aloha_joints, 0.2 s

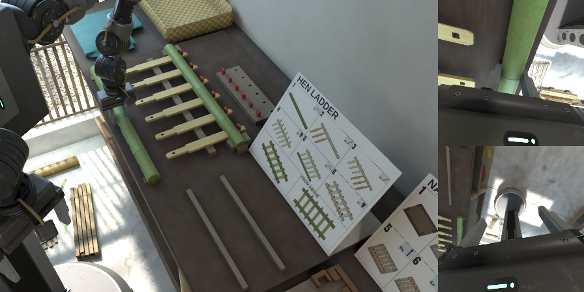R joints 120 17 -95 130 -74 24 -154, 373 -100 423, 0 0 -100, 0 -100 0, 110. L joints 2 87 -106 118 16 -30 -132, 15 507 31, 0 0 -100, -56 -83 0, 40. Torso joints 920. Base. Camera 818 -300 1092, -32 59 -74, 88 48 0
[0.042, 1.521, -1.857, 2.058, 0.281, -0.520, -2.296, 0.36, 2.096, 0.290, -1.655, 2.274, -1.284, 0.425, -2.687, 1.00, 0.920, 0.000, 0.000, 0.000]

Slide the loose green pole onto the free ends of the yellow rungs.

[0.042, 1.526, -1.857, 2.064, 0.282, -0.520, -2.298, 0.00, 2.096, 0.290, -1.655, 2.275, -1.284, 0.425, -2.688, 1.00, 0.920, 0.000, 0.000, 0.000]
